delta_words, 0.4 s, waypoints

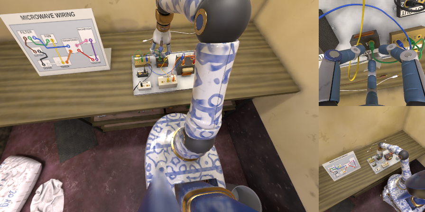R 5 506 551, -8 100 4, -82 -9 56, 30, tips 0 -23 146, 20 12 146, -19 11 146. Base. Head -7 66. Camera 1455, 0 91 41, 100 0 0

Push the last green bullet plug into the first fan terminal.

R up 56 tipnear 1 tipright 2 close 1t500500500i500500499m500500500 B500500500
